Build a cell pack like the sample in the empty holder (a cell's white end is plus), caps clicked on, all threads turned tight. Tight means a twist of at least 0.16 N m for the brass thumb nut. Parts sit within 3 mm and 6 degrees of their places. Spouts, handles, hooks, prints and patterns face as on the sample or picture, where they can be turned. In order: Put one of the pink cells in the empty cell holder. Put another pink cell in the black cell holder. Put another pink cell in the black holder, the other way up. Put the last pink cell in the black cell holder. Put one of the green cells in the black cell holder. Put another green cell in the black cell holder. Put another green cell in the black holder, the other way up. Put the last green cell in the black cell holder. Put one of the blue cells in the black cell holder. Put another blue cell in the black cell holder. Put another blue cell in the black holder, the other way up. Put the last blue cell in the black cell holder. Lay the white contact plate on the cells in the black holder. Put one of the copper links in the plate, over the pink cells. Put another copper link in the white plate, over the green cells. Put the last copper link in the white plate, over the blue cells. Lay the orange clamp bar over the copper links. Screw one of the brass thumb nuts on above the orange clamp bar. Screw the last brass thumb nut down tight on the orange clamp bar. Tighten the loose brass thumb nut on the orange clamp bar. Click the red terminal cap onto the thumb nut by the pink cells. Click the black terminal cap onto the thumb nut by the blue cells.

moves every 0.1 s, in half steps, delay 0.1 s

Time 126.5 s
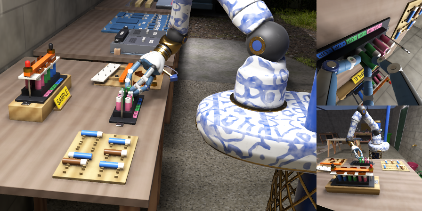C523 R484621573440559446461420455022t500472647i514506651m488503650e530513566

hold
R500500500502500499500
R504500502508500491500
R505502503516500485500e489480465
R504506502519502482500
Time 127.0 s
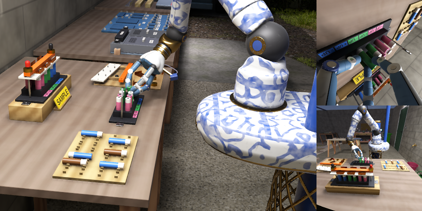C523 R485621573442564449458423452022t500472647i514506651m488503650e530512565

R501508502520502481500
R500508500519502479500
R497510500518502481500
R497508500511502488500
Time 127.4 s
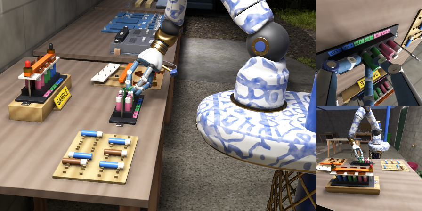C523 R485622574453579460447439442023t500472647i514510651m488505650e527506554

R498508501506500495500
hold
hold
R500504500
R504500502
